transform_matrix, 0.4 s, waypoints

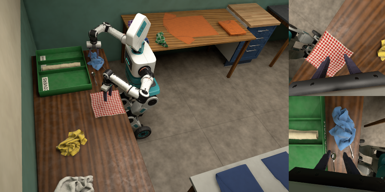R 404 -252 161, 2 2 -100, -99 15 -2, 53. L 399 290 179, 0 0 -100, 71 71 0, 60. Base. Camera 689 1485 1606, -31 -59 -74, -94 33 12
right matrix: -0.147 -0.989 0.025 0.404 -0.989 0.147 0.022 -0.252 -0.025 -0.021 -0.999 0.161; gripper: 0.053
left matrix: -0.709 0.705 0.002 0.399 0.705 0.709 0.000 0.290 -0.001 0.001 -1.000 0.179; gripper: 0.060
base: 0.000 0.000 0.000

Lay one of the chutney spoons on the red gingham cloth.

right matrix: 0.006 -1.000 -0.009 0.377 -1.000 -0.006 0.001 -0.245 -0.001 0.009 -1.000 0.161; gripper: 0.050
left matrix: -0.699 0.715 -0.002 0.399 0.715 0.699 0.002 0.290 0.002 0.000 -1.000 0.178
base: 0.000 0.000 0.001
